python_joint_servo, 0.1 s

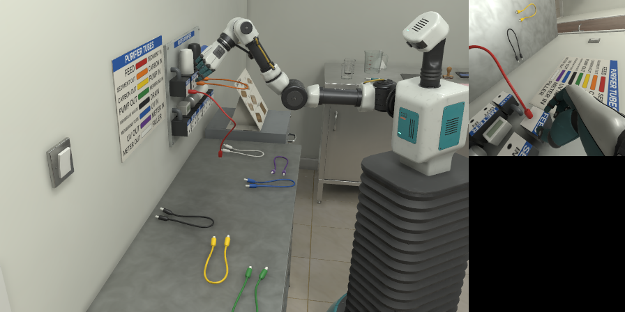R joints 88 28 63 22 -102 -84, 629 -509 1244, 45 -57 -68, 62 75 -23, 17, tips 15 24 124, 15 69 125, 6 43 72, -10 41 63, -22 40 57. Torso joints 296. Base. Camera 1261 1073 1668, -40 -82 -40, -90 44 0
arm.servo_j([1.543, 0.493, 1.097, 0.391, -1.786, -1.474])
arm.gripper.move(0.017)
arm.move_thumb(0.015, 0.024, 0.124)
arm.move_index(0.015, 0.069, 0.125)
arm.move_middle(0.006, 0.043, 0.072)
arm.move_ring(-0.010, 0.041, 0.063)
arm.move_little(-0.022, 0.040, 0.057)
torso.move(0.296)
base.move(0.000, 0.000, 0.000)

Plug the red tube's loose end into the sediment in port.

arm.servo_j([1.411, 0.531, 1.332, 0.366, -1.794, -1.215])
arm.move_index(0.015, 0.068, 0.125)
arm.move_middle(0.006, 0.043, 0.074)
arm.move_ring(-0.010, 0.041, 0.064)
arm.move_little(-0.022, 0.040, 0.059)
